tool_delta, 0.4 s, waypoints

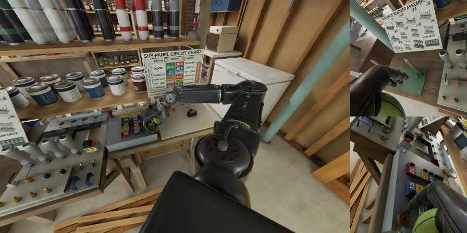R -118 448 429, 0 100 -1, -100 0 4, 13, tips 15 27 124, 16 65 125, 7 45 63, -10 43 56, -22 42 51. L -551 214 61, 0 100 0, 88 0 -48, 96, tips 15 12 123, 21 -106 124, 4 -106 125, -13 -107 122, -28 -104 102. Base. Head -61 40. Camera 1360, 0 64 77, 100 0 0

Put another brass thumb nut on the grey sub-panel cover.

R503498501500500500499t500500500i500500500m500500500r500500500l501500500 L500500500 B500500500
